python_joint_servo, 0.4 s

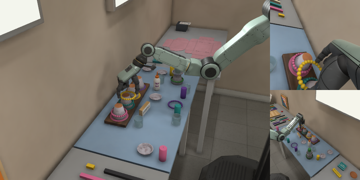R joints -20 35 77 17 -79 -27, 708 312 954, 1 1 -100, 66 75 1, 58, tips 19 3 149, 19 106 150, 8 54 76, -13 51 68. Torso joints 681. Base. Camera 151 1353 1699, 38 -77 -52, -90 -44 -1
arm.servo_j([-0.351, 0.618, 1.348, 0.304, -1.381, -0.468])
arm.gripper.move(0.058)
arm.move_thumb(0.019, 0.003, 0.149)
arm.move_index(0.019, 0.106, 0.150)
arm.move_middle(0.008, 0.054, 0.076)
arm.move_ring(-0.013, 0.051, 0.068)
torso.move(0.681)
base.move(0.000, 0.000, 0.000)

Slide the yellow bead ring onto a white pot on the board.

arm.servo_j([-0.162, 0.640, 1.308, 0.415, -1.440, -0.661])
arm.gripper.move(0.043)
arm.move_thumb(0.020, 0.013, 0.149)
arm.move_index(0.020, 0.096, 0.151)
arm.move_ring(-0.013, 0.051, 0.067)
